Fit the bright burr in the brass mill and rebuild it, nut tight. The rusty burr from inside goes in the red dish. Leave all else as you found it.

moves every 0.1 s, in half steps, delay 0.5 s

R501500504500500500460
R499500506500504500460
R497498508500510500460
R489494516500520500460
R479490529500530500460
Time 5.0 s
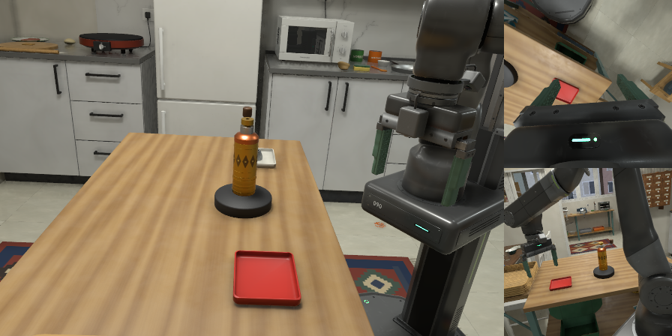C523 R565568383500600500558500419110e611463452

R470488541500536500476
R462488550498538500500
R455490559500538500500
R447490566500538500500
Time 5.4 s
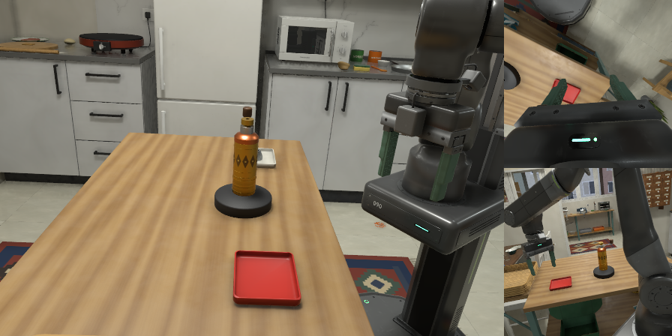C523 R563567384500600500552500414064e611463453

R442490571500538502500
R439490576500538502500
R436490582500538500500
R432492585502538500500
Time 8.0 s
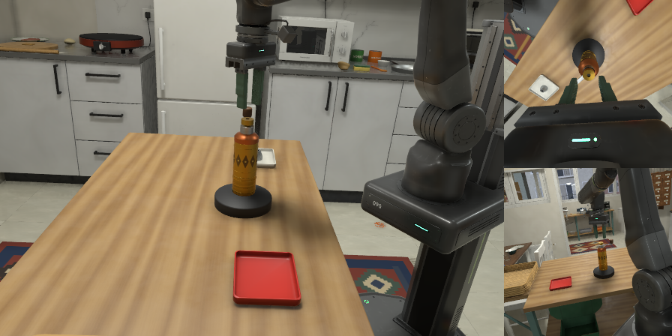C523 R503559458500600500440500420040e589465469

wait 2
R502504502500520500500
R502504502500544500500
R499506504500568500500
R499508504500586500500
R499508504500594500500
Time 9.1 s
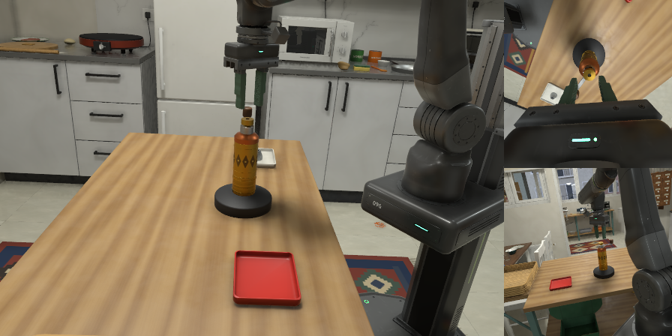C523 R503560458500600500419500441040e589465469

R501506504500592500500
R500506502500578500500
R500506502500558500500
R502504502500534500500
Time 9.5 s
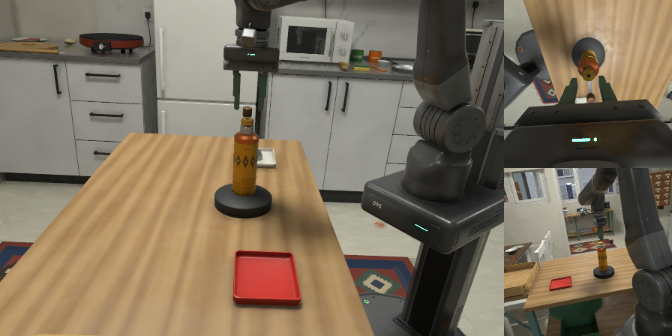C523 R503561458501600500400501508040e588466469

R501502504498516500500
R499500504498506500500
R499500504500504500500
hold
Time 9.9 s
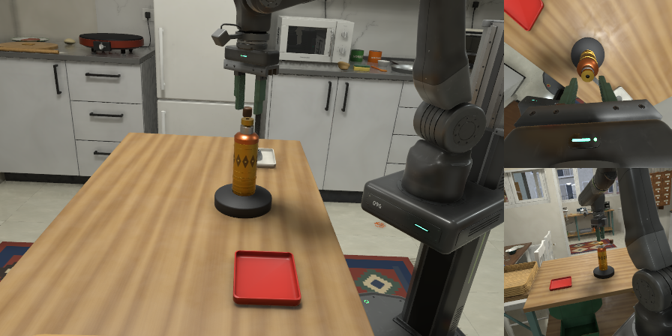C523 R503562458500600500426500567040e587466469

hold
hold
R502514502
R500526502
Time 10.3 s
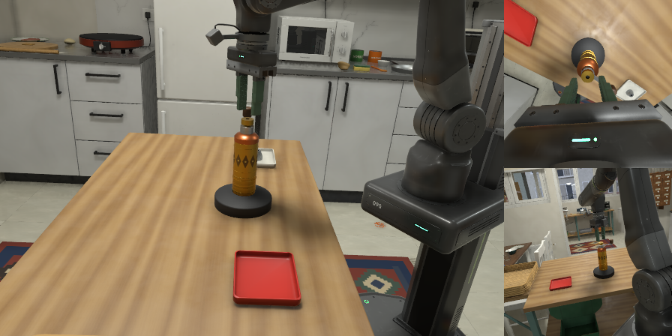C523 R503562458500600500438500579040e587466469

R500532502
R500530502
R502520502
hold
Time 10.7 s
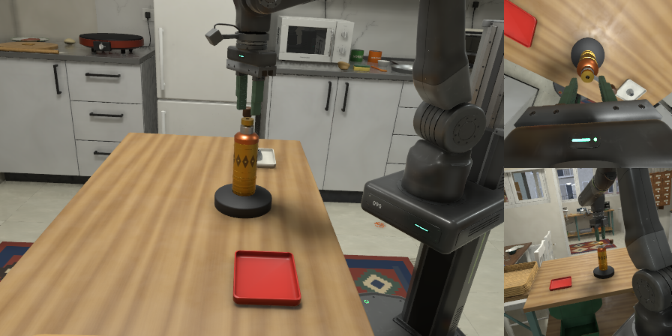C523 R503562458500600500439500579040e587466469

hold
R499500504500500500460
R499502504
hold
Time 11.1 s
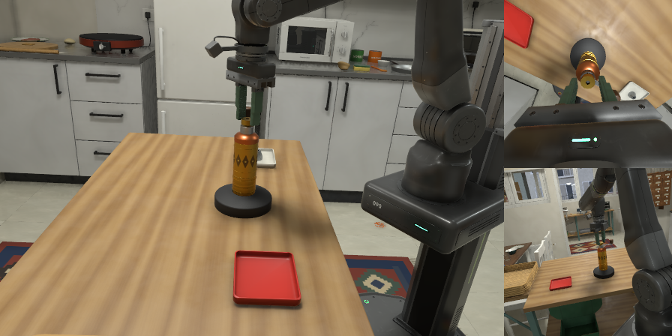C523 R503568458500600500439500579040e585467468

hold
hold
hold
hold
hold
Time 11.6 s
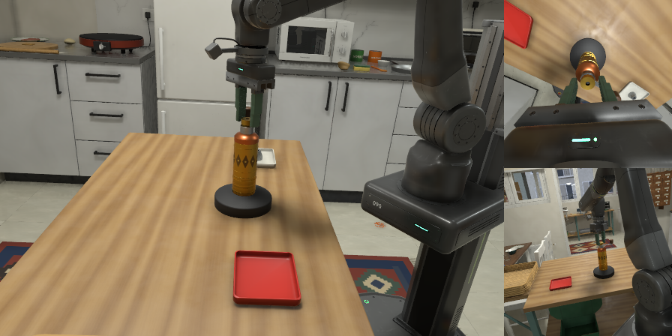C523 R502569458500600500439500579032e584467468

R499502504500452500500
R499502504500406500500
R499502504500388500500
R501502504498388500500
R502502502498386500500
R502502502500386500500
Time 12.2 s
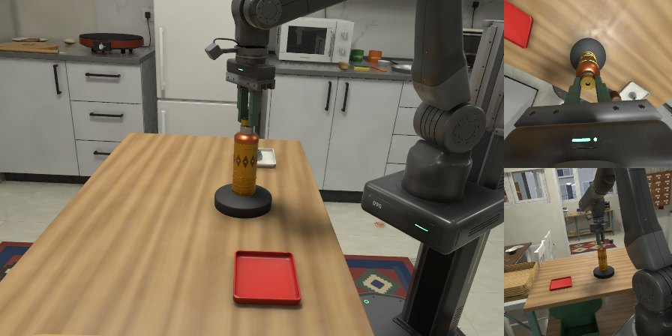C523 R503569458500600500429500571027e584467468

R502502502500386500500
R501502504500386500500
R501502504500386500500
R501502504500388500500
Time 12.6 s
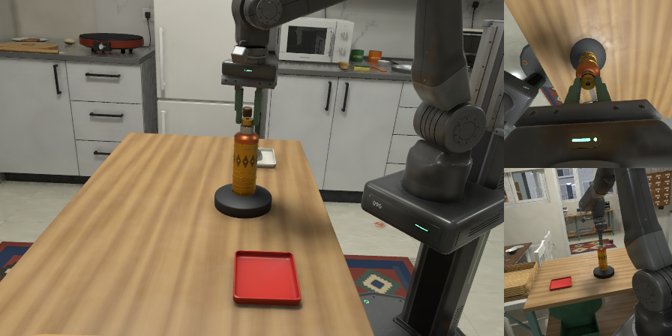C523 R502569458500600500400500506027e585467468

R501502504500388500500
R501502504500386500500
R501502504500386500500
R501502504500386500500
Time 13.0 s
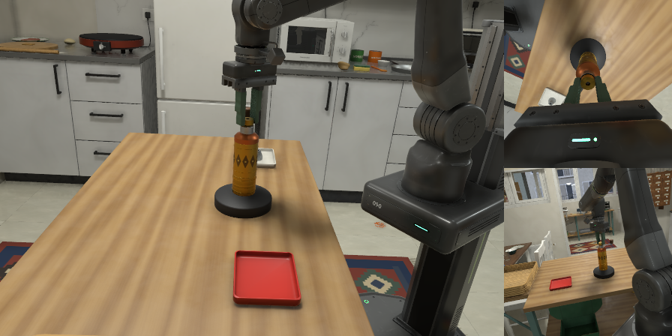C523 R502569458500600500429500430027e585467468

R501502504500386500500
R501502504500386500500
R501502504500386500500
R501502504500386500500
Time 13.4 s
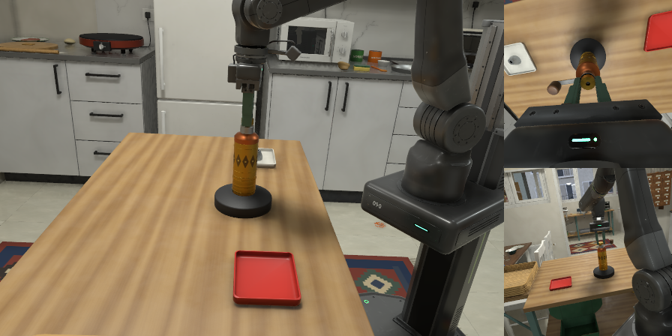C523 R502569458500600500504500400027e585467468

R501502504500388500500
R501502504500388500500
R501502504500386500500
R501502506500386500500
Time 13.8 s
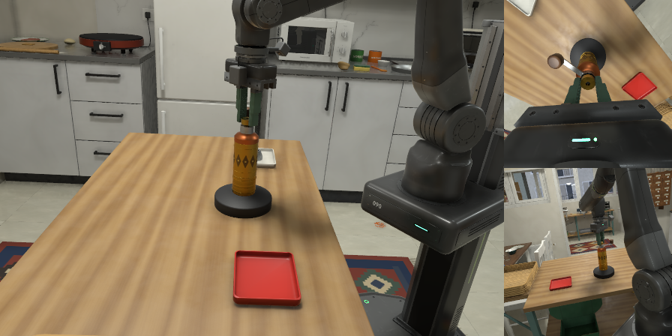C523 R502569457500600500577500436027e585467468

R501502506500386500500
R501502504500386500500
R501502504500386500500
R501502504500394500510
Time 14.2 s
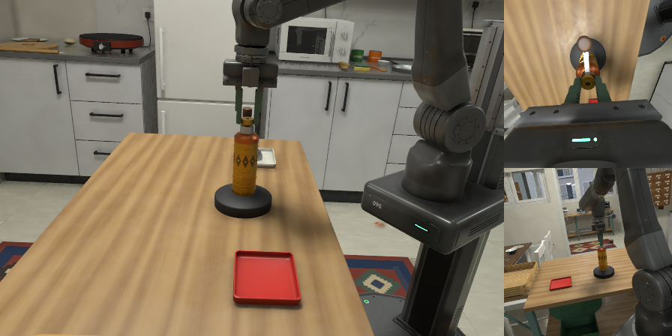C523 R502569457500600500597500524027e585467468

R501502504500426500500
hold
R499502504500530500500
R499502504500584500500
